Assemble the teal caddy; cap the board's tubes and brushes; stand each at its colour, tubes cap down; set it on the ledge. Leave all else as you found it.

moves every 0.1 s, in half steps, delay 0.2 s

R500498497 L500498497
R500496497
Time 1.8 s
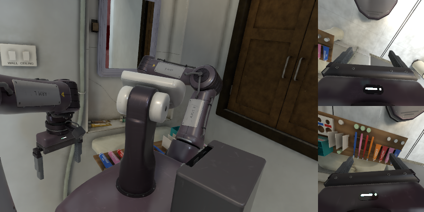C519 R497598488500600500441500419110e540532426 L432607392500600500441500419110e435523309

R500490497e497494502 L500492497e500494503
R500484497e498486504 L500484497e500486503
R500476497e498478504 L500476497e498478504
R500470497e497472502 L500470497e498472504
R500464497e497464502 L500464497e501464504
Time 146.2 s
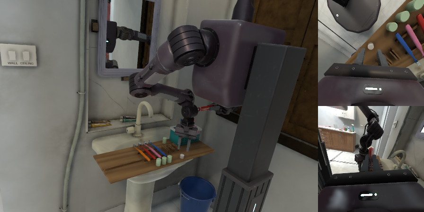C519 R577589534417500444446474580009e664514536 L545641502500600500404500527036e483551468

hold
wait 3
R498496497
R496496495 L498500497
hold
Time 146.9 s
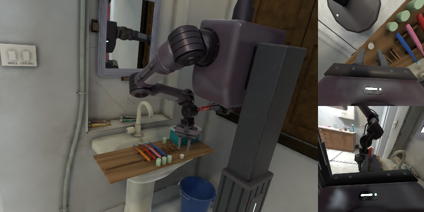C519 R576589534417500444446474580009e664514536 L545641503500600500404500527036e482551468

hold
hold
L499510496
L499524496
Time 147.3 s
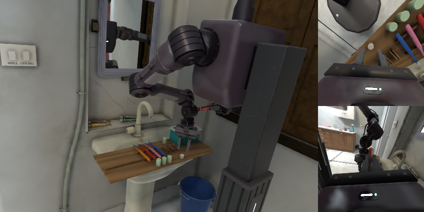C519 R576588534417500444446474580009e664514536 L544641502500600500404500527036e482551467

L498538497
L499546496
L499538496
L500520497
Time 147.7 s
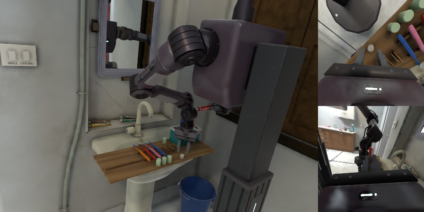C519 R576588534417500444446474580009e664514536 L544648502500600500404500527036e484554466

L499508498
hold
hold
L500498497500500500464
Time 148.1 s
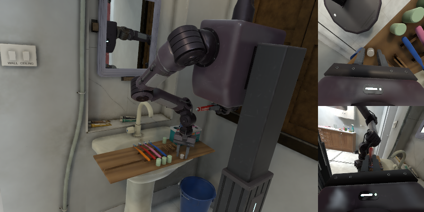C519 R576588534417500444446474580009e664514536 L544652502500600500404500527036e485555466

hold
hold
hold
hold
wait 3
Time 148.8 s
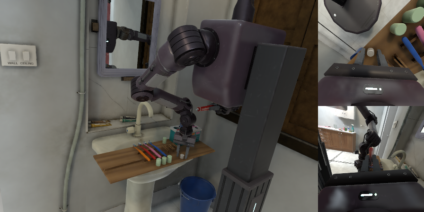C519 R576588534417500444446474580009e664514536 L544652502500600500404500527021e485555466

hold
hold
L499488498e499492508
L499474498e494488509
L499456498502498499500e489486505
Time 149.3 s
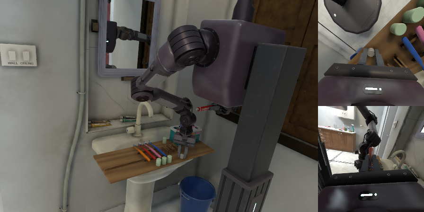C519 R576588534417500444446474580009e665514536 L544651502500600500404500527021e484554466

L499444498504494495500
L500440503508484484500
L501440504511472472500
L502438506517460455500
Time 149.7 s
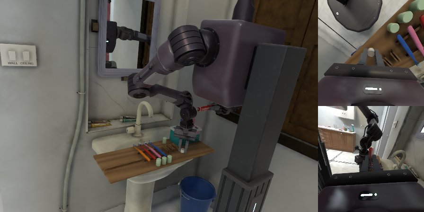C519 R576588534417500444446474580009e664514536 L544640503505600503402504522021e478551464

L503436508519450444500
L503434510517446435500e427494370
L502432513513448431500
L501430514508452427500
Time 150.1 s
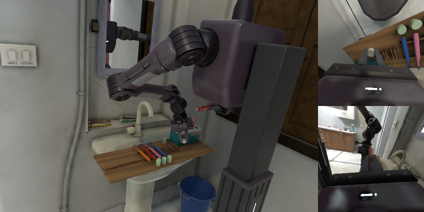C519 R576588534417500444446474580009e664514536 L545626505538589523409541490021e461550440

L501428514504458425500
L501428514499462421500
L499428516495466419500
L499426516491474417500
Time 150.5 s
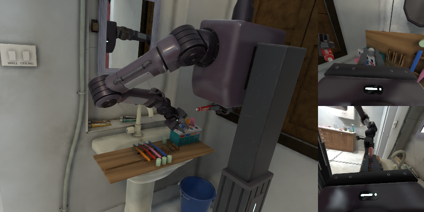C519 R576588534417500444446474580009e665514536 L545610508569558544452582468021e457549417

L502426516488480417500e516516471
L509434518489486424500e523526488
L514444519493492436500e529534499
L515464514494496458500
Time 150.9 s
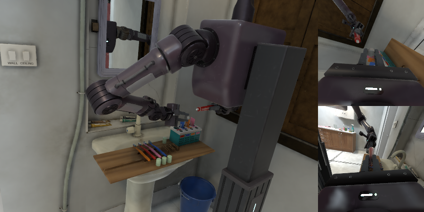C519 R576588534417500444446474580009e664514536 L545595512583514554512590458021e460552409

L512480509496498478500
L505490504
hold
hold
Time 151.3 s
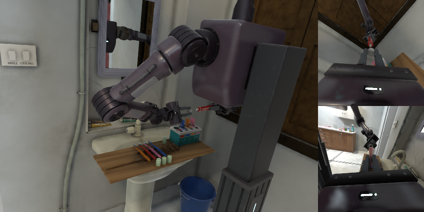C519 R576588534417500444446474580009e664514536 L548589515583498555531584456021e464557410

hold
hold
L506500501
L511498505
L520498510
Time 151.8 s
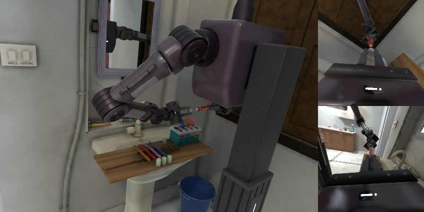C519 R576588534417500444446474580009e664514536 L548589515583498555531584456021e464557410

L527498517498500501500
L531498519
L529498516
L524500512
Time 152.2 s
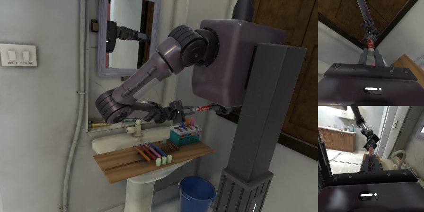C519 R576588534417500444446474580009e664514536 L554589519583499555530584456021e467560414

L519498509
L512498506
L507498502
L504498499
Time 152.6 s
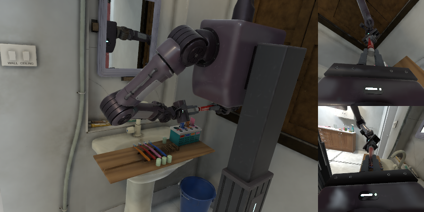C519 R576588534417500444446474580009e664514536 L558589522583499555530584455021e469562417

hold
hold
R495496494486500491500 L502498499516500508500
R495496494469500481500 L502498499531500519500
R495498494451500471500 L503498498548500532500e487488517
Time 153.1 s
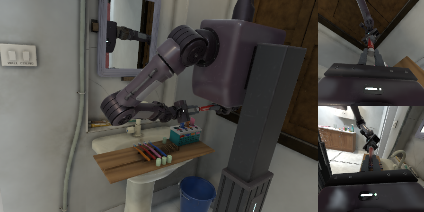C519 R577588534417500444446476580009e665514536 L558589522583499555530585457021e469562418

R495498494436500460500 L503498498562500541500
R495498494423500452500 L502498499576500549500
R495498494416500447500 L502498499584500553500
R496496495413500445500 L504496499587500555500e483484525
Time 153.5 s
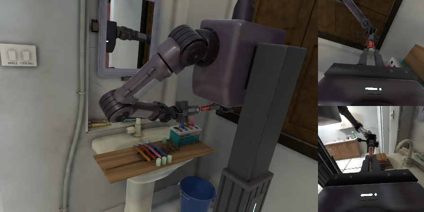C519 R576588534417499445446523581009e665515536 L558589522583499555505600494021e466559420

R496496495413500445500 L504496499589500556500
R495498494411500446500 L503498498589500556500
R495498494411500446500 L503498498589498556500e488482524
R495498494413500445500 L503498498589498556500
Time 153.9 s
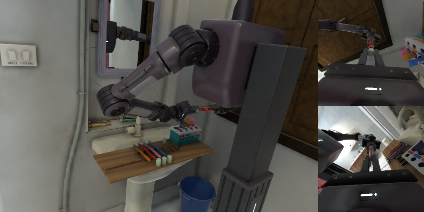C519 R576588535416499445470584545009e665515535 L558589523583499555465577554021e462556424

R495498494411500444500 L503498498587500555500
R497498492411500444500 L503498498587500555500
R497498492413500445500 L503498498587500558500
R496498495413500445500 L503498498587498558500e490480530
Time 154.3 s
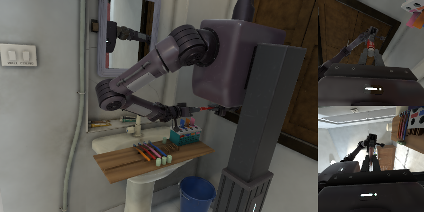C519 R576589534416500446512598482009e666515534 L559589522583499555445509583021e460552428

R496498495411500444500 L504498499589498556500
R496498495411500444500 L504498499589500556500
R495498494413500445500 L503500498587500558500
R495498494413500445500 L503500498587500558500
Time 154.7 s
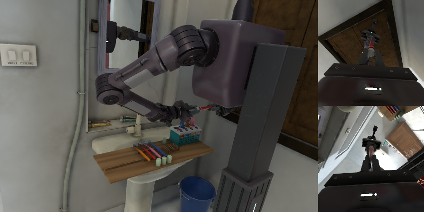C519 R576589534416501446546554430009e666515534 L559588523583499556457436563021e458549433

R495498494411500444500 L505500496587500555500e496480532
R495498494411502444500 L505500496587500555500
R496498495413502445500 L503500498587500558500
R496496495414502447500 L505500496586500556500
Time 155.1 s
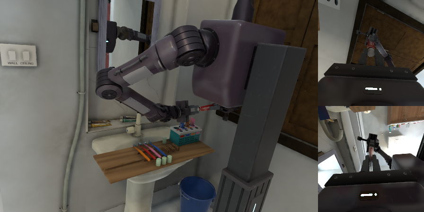C519 R576589534417502445553479418009e667514534 L559589522583499556494400507021e457545438

R496496495416500447500 L505500496584500553500
R495498494426500453500 L505500496574500547500e501482532
R495498494434500461500 L503500498564502543500
R496496495446500467500 L503498498552502534500
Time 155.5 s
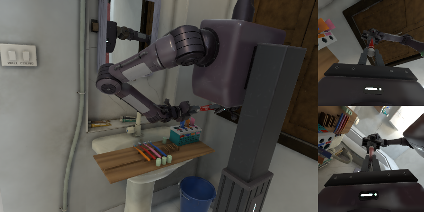C519 R577589534417502444530418451009e667515534 L559589523583498556533421449021e457541444

R496496495458500474500 L503498498542500526500
R496498495470500483500 L503500498530500520500
R495498494479500488500 L503500498519502513500
L503498498510502507500
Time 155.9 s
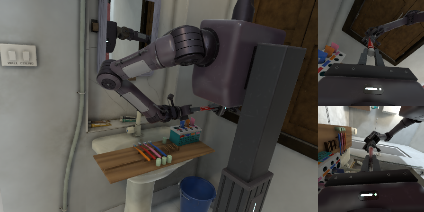C519 R576589534417502444509402484009e667515533 L559589523583499556549453427021e457539447

hold
R496498495496502498500 L503496498504500502500
hold
R497498492496500498500
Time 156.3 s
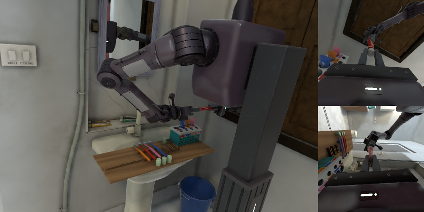C519 R576589534417501444506401489010e667515533 L559589523583499555550458424021e456539447

hold
hold
R496498495 L502498499504500502513
hold
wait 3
